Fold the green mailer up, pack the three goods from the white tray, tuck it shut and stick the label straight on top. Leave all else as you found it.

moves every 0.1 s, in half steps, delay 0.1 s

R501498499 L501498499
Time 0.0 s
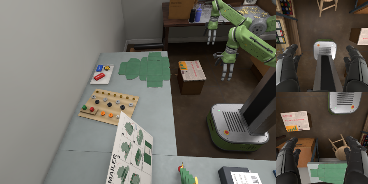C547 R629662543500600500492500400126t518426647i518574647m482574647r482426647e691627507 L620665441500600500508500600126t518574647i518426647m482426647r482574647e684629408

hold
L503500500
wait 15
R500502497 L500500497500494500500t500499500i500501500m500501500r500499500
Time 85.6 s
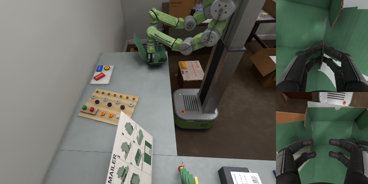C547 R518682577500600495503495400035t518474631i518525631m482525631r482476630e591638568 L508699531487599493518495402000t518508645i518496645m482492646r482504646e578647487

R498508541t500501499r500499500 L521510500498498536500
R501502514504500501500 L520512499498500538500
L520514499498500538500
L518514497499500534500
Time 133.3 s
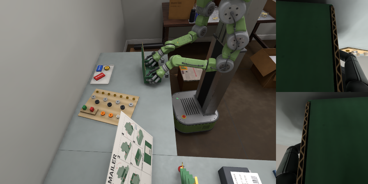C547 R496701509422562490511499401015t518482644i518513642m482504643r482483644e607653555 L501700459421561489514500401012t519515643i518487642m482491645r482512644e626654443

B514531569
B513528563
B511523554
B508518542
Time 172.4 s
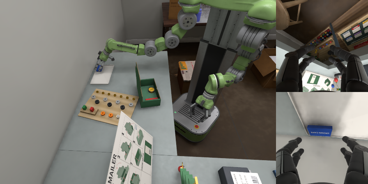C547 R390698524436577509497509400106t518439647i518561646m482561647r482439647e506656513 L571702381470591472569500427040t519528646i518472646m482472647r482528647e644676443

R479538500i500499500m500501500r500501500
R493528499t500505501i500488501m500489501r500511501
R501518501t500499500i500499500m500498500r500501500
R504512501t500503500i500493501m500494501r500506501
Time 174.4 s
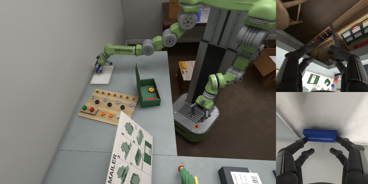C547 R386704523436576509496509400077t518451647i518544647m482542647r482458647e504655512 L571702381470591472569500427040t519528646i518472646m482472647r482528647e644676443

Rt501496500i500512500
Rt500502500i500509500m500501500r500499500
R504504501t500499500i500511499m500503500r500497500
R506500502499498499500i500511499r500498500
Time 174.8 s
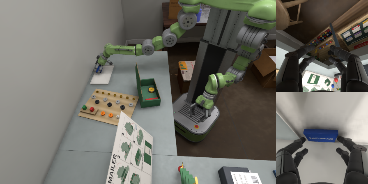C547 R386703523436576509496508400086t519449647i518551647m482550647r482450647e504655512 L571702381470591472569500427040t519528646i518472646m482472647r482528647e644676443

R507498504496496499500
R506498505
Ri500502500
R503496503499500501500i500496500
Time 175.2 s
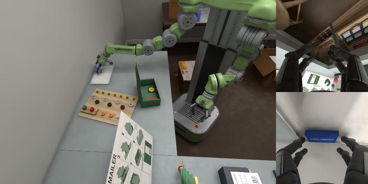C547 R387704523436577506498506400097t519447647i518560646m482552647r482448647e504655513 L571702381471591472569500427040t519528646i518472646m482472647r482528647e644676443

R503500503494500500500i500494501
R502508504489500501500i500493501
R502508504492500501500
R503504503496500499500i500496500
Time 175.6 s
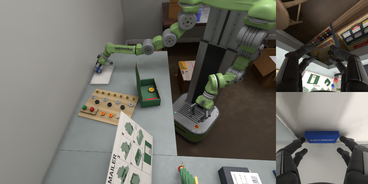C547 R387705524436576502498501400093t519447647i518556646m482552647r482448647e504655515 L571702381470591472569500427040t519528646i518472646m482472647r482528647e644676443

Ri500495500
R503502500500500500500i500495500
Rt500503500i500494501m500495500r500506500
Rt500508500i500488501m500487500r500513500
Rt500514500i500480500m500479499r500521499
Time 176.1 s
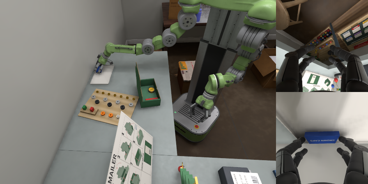C547 R387705524436577501498500400088t519448647i518552646m482550647r482450647e504655515 L571702380470591472569500427040t519528646i518472646m482472647r482528647e644676443

Rt500516499i500477499m500478498r500522498
Rt500515498i500478497m500482497r500518497
Rt500518498i500477497m500487497r500514497
Rt500519498i500475497m500490498r500510498
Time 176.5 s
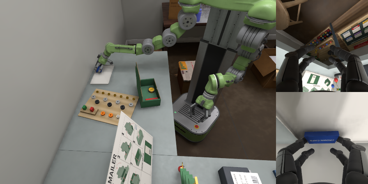C547 R387705524436577501498499400074t519455646i518545647m482527645r482474644e504655515 L571702381470591472569500427040t519528646i518472646m482472647r482528647e644676443

Rt500519498i500474497
Rt500516498i500477497m500499500r500501500
Rt500512499i500482499m500506502r500494502
R503494500t500509499i500487499m500511502r500489502
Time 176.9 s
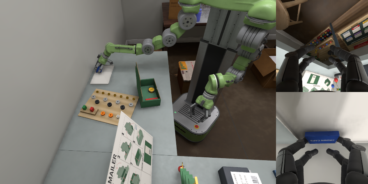C547 R387705524436577501498499400073t519457647i518546647m482520643r482481643e504655515 L571702381470591472569500427040t519528646i518472646m482472647r482528647e644676443

R503482500t500507500i500489500m500512503r500488503
R508466499t500504500i500493500m500512502r500488502
R517452499t500508499i500486499m500503500r500497500
R525450498t500513499i500480498m500493498r500507498
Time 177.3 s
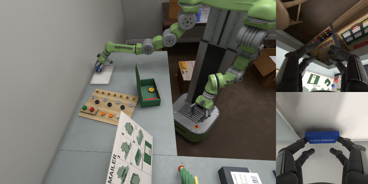C547 R388701524436577501498500400075t519456647i518546647m482533647r482467646e506656515 L571702381471591472569500427040t519528646i518472646m482472647r482528647e644676443

R527448497t500518498i500473496m500485496r500515496
R520462499t500518498i500473496m500486497r500514497
R508480499i500473496m500492498r500508498
Rt500516498i500477497m500500501r500500501
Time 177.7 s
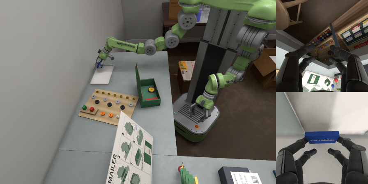C547 R392691524436577501498500400073t519457647i518545646m482520643r482480643e508657515 L571702381470591472569500427040t519528646i518472646m482472647r482528647e644676443

Rt500513499i500481498m500507502r500493502
Rt500510499i500485499m500510502r500490502
Rt500508500i500488500m500511502r500489502
Rt500507500i500489500m500509502r500491502
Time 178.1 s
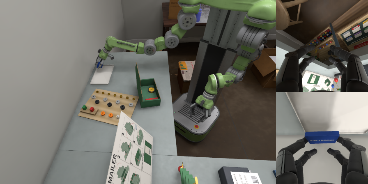C547 R392692524436577501498500400074t519456647i518546646m482526645r482474645e508656515 L571702381471591472569500427040t519528646i518472646m482472647r482528647e644676443

R504496498t500510499i500485499m500502500r500498500
R504496498t500514499i500478498m500493499r500507499 L504500501
Rt500518498i500473496m500487497r500513497
Ri500472496m500488497r500512497
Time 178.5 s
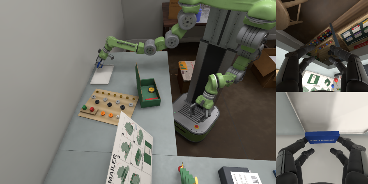C547 R392691524436577501498500400074t519456647i518546647m482528645r482473645e508657515 L571702381470591472569500427040t519528646i518472646m482472647r482528647e644676443

Ri500474496m500493498r500507498
R514494496500502500500t500513499i500480498m500503501r500497501
R558484480504510498500t500510499i500484499m500509503r500491503
R603474466508518497500t500508500i500487500m500512503r500488503
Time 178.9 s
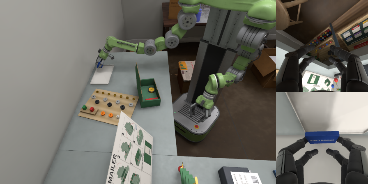C547 R395691523436577502496500400073t519456647i518546647m482521644r482479644e512660513 L571702381471591472569500427040t519528646i518472646m482472647r482528647e644676443

R624468460511522497500t500507500i500489500m500511502r500489502 L504498498
R625466459511522497500i500488499m500506500r500494500
R625470459510522495500t500512499i500481498m500497499r500503499
R624472460511524494500t500518497i500474496m500487497r500513497
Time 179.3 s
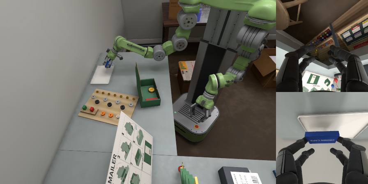C547 R420684515439577518481508402074t519456647i518546647m482532646r482468646e531668506 L572702380471591472569500427040t519528646i518472646m482472647r482528647e644676443

R624470460511524494500t500519497i500473496m500487497r500513497
R622466462511524497500
R623464467511526502500t500516498i500476497m500499500r500501500
R624460471516528509500t500512499i500481498m500506502r500494502
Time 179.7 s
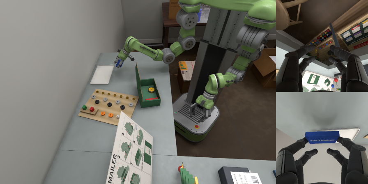C547 R446678507445576534465516408073t519457647i518546647m482520643r482481643e546671502 L571702381471591472569500427040t519528646i518472646m482472647r482528647e644676443

R623452479519530517500t500509500i500485499m500510503r500490503
R622450480520530523500t500507499i500488499m500511502r500489502
R620460470518524524500t500506499i500490499m500509501r500491501
R615474455517510523500t500510499i500486499m500502500r500498500
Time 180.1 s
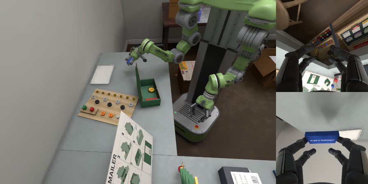C547 R473668502444562554445520419074t519456647i518546647m482529646r482471646e563672504 L572702380471591472569500427040t519528646i518472646m482472647r482528647e644676443

R596500431511488515500t500514499i500479498m500493499r500507499
R578524409506468505500t500518498i500473496m500487497r500513497
R563538398503454500500t500518498m500488497r500512497
R552544394497450497500t500517498i500474497m500494498r500506498
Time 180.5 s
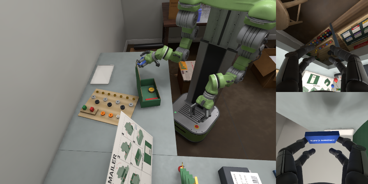C547 R492669485431552550454521414073t519456646i518546646m482523644r482477644e571674513 L572702380470591472569500427040t519528646i518472646m482472647r482528647e644676443

R540542391493450493500t500514499i500479498m500503501r500497501
R523538392488452489500t500511499i500484499m500509502r500491502
R503528391482454484500t500509500i500487500m500511503r500489503
R485522393479458479500t500507500i500489500m500510502r500490502
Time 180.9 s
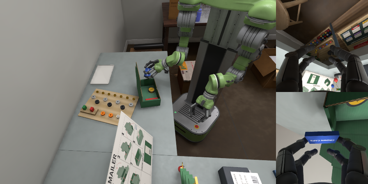C547 R498678461421558520488517402073t519456646i518546646m482525645r482476644e571674514 L572702381470591472569500427040t519528646i518472646m482472647r482528647e644676443

R473522404476464479500t500508500i500488500m500505501r500495501
R467534420479472481500t500512499i500481498m500497499r500503499
R473556449487482488500t500517498i500474496m500488497r500512497
R480572477493490493500t500518498i500472496m500487497r500513497
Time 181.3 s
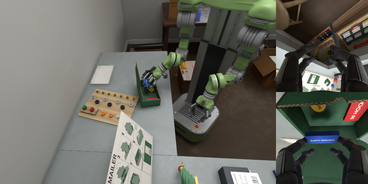C547 R493685442429570493512503401074t519456647i518546647m482530646r482471645e568676508 L572702380470591472569500427040t519528646i518472646m482472647r482528647e644676443

R485574492
R489566498t500516498i500476497m500499500r500501500
R494552500t500513499i500481499m500506502r500494502
R497534500t500510499i500485499m500510502r500490502
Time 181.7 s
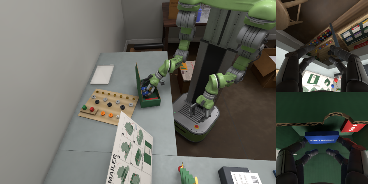C547 R490700440430571490514500401073t519456647i518545646m482520643r482481643e570678510 L572702380470591472569500427040t519528646i518472646m482472647r482528647e644676443

R500516500t500508499i500488499m500511502r500489502
Rt500507499i500489499m500509501r500491501
Rt500510499i500485499m500502500r500498500
Rt500515499i500479498m500493499r500507499
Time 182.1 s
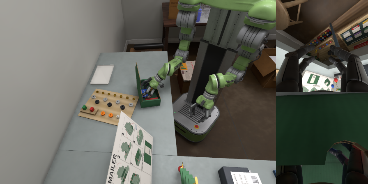C547 R489703440430571490515500401074t519456646i518546646m482531646r482470645e570678511 L572702380470591472569500427040t519528646i518472646m482472647r482528647e644676443

Rt500518498i500474497m500487498r500513498
Rt500518498i500473497m500489498r500511498
R499500501i500474497m500494499r500506499
Rt500514499i500480498m500503501r500497501 L499500501
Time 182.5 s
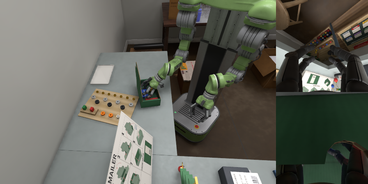C547 R489703440430571490515500401073t519457647i518545646m482520644r482480644e570678511 L572702380470591472569500427040t519528646i518472646m482472647r482528647e644676443

Rt500511499i500484499m500509502r500491502
Rt500508499i500487499m500511502r500489502
Rt500507500i500489500m500510502r500490502 L501498501
Rt500507500i500490500m500507501 Lr500499500
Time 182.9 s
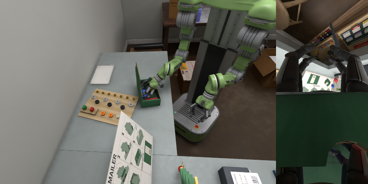C547 R489703440430571490515500401074t519456646i518546647m482528646r482473645e570678511 L571702380470591472569500427040t519528646i518472646m482472647r482528647e644676443

R501500501t500504500i500495500m500501500r500499500 Lt500496500i500505500m500505500r500495500
Rt500501500i500499500m500495499r500505499
Rt500499500i500501500m500496499r500504499 Lm500505500r500495500
R501500501t500499500i500501500m500498499r500502499 Lt500496500i500505500m500505500r500495500
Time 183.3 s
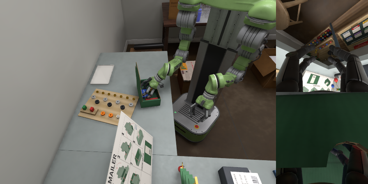C547 R489703440430571490515500401076t519455647i518547647m482530646r482471646e570678511 L571702381470591472569500427033t519525646i518476646m482476647r482524647e644676443

Rt500498500i500502500m500501500r500499500 Lt500496500i500505500m500505500r500495500
Rt500497500i500503500m500503500r500497500 Lm500505500r500495500
R501484501t500491500i500510500m500514501r500485501 Lt500496500i500505500m500505500r500495500
R506460502t500491500i500513500m500521501r500478501 Lt500496500i500505500m500505500r500495500
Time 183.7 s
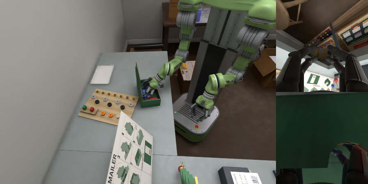C547 R489703440430571490515500401081t519452647i518549647m482530646r482471645e570678511 L571702381470591472569500427024t519521646i518481646m482481647r482519647e644676443

R509444502500500497500t500495500i500508500 Lm500505500r500495500
R510440501501500496500t500501500i500501500 Lt500496501i500505500m500505500r500495500
R515440498504496496500t500504500i500496500m500505500 Lt500496501i500505500m500505500r500495500
R528440493507492493500i500495500r500498500 Lt500496500m500505500r500495500
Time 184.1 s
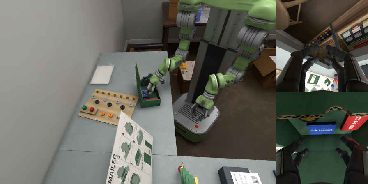C547 R491691440432572490515500401096t519446647i518558647m482549647r482451646e568676508 L571702381470591472569500427014t519516647i518486646m482487647r482513647e644676443

R547452486511482488500i500494500 Lt500494500i500505500m500505500r500495500
R568470478516472485500t500501500 Lt500494500i500505500m500505500r500494500
R582484471520464483500 Lt500495500i500505500m500505500r500494500
R585490468522462482500 Lt500495500i500505500m500504500
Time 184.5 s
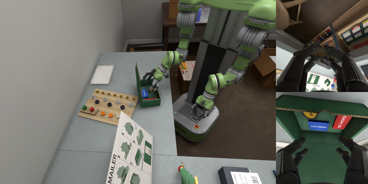C547 R503683436440579487531507405087t519449647i518552647m482551647r482449647e567672505 L571702380470591472569500427002t519509647i518491647m482492647r482507647e644676443

R564494476518472486500 Lt500495498i500506498m500507497r500493497
R531498490 Lt500484492i500522488m500523487r500477487
Lt500473483i500537474m500538473r500462472
R500500500499498499500 Lt500480489i500528483m500530482r500470482
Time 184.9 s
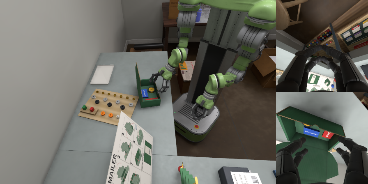C547 R514682432448584486547514413087t519449647i518551647m482551647r482449647e567669503 L571702380470591472569500427000t519506646i518495646m482494646r482505647e644676443

Lt500488494i500518491m500519490r500480490
Lt500496498i500507497m500509496r500491496
Lt500500499i500502499m500503498r500496498
R501494501 L501494501
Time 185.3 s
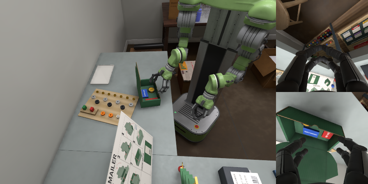C547 R514682432449585485547513413087t519449647i518551647m482551647r482449647e567669503 L571702381470591472569500427000t519506646i518494646m482494647r482506647e644676443

R500484503e499486499 L501482501i500502498r500496497e500484500
R500468503e500470497 L501468501m500504498e500468500
R501454501e498458496 L499454501e499460499
R501450501e498456496 L500452503r500496498e497458497
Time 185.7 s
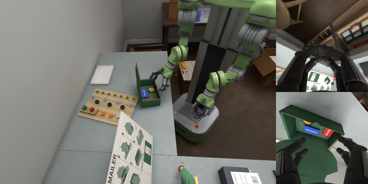C547 R514676432449585485547513413087t519449647i518551647m482551647r482449647e567664503 L571695380470591472569500427000t519507646i518494646m482493646r482506646e644670443

R501454501e500456497 L501454501i500503499e499458499
R501454501e499456499 L501454501e500458500
R501458501e500458500 L500458500e500458500
R501460501e500458500 L500460500e500458500
